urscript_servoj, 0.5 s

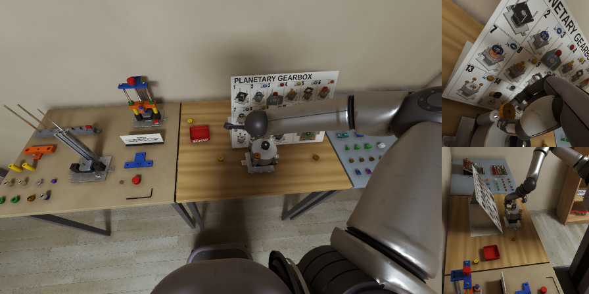R joints 121 40 41 115 59 64 -68, 510 -158 145, 0 0 -100, 88 -48 0, 11, tips 12 22 105, 13 56 105, 6 37 55, -8 36 49. Torso joints 809. Base. Camera 121 -6 669, 55 -4 -83, -7 -100 0
servoj([2.1073, 0.7005, 0.7197, 2.0110, 1.0350, 1.1113, -1.1878])
rq_move(219)
set_thumb([0.012, 0.022, 0.105])
set_index([0.013, 0.056, 0.105])
set_middle([0.006, 0.037, 0.055])
set_ring([-0.008, 0.036, 0.049])
set_torso([0.809])
set_base([0.000, 0.000, 0.0000])

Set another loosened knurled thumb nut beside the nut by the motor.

servoj([2.0139, 0.5202, 0.8007, 1.9061, 1.1700, 1.2718, -0.9447])
rq_move(255)
set_thumb([0.013, 0.029, 0.103])
set_index([0.014, 0.048, 0.103])
set_middle([0.006, 0.037, 0.056])
